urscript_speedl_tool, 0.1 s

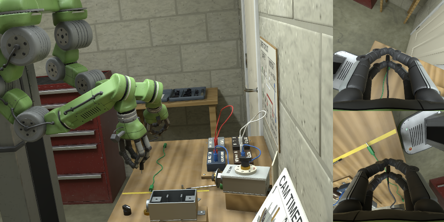R -142 461 1163, 7 99 12, -88 0 48, 0, tips 18 -5 147, 18 5 147, -18 6 147, -18 -9 147. L -81 461 1510, 0 74 67, 96 -18 20, 0, tips 18 4 146, 18 -7 146, -18 -10 147, -18 6 147. Base. Camera 544, -3 25 97, 99 10 0

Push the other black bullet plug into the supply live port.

speedl(in_tool([-0.131, -0.065, -0.024, 0.05, -0.03, 0.34]), a=5) # right
rq_move(254) # right
set_thumb([0.000, 0.000, 0.000]) # right
set_index([0.000, 0.000, 0.000]) # right
set_middle([0.000, 0.000, 0.000]) # right
set_ring([0.000, 0.000, 0.000]) # right
speedl(in_tool([-0.019, 0.070, -0.036, 0.21, -0.47, -0.43]), a=5) # left
rq_move(255) # left
set_thumb([0.000, 0.000, 0.000]) # left
set_index([0.000, 0.000, 0.000]) # left
set_middle([0.000, 0.000, 0.000]) # left
set_ring([0.000, 0.000, 0.000]) # left
set_base([0.000, 0.000, 0.00])
